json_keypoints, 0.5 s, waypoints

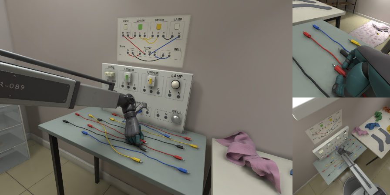R 664 -51 776, 35 -31 -88, -76 -64 -8, 3, tips 18 32 104, 19 65 103, 6 36 87, -8 31 78, -18 32 70. Base. Camera 239 -446 1191, 70 65 -29, 70 -71 8
{"arm": {"points": [621.4, -13.4, 881.8, 672.5, -43.6, 776.9, 654.8, -58.6, 775.1], "thumb": [17.8, 32.3, 104.3], "index": [18.7, 64.9, 102.7], "middle": [6.2, 36.2, 87.0], "ring": [-8.5, 31.4, 78.2], "little": [-18.2, 32.5, 70.2]}, "base": [0.0, 0.0, 0.000]}

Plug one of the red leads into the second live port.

{"arm": {"points": [621.6, -12.7, 876.9, 672.4, -43.0, 771.9, 656.5, -56.5, 770.2], "thumb": [17.9, 36.1, 104.2], "index": [17.6, 68.5, 105.0], "ring": [-8.5, 31.2, 77.8], "little": [-17.9, 32.7, 70.7]}, "base": [0.1, 0.1, 0.000]}
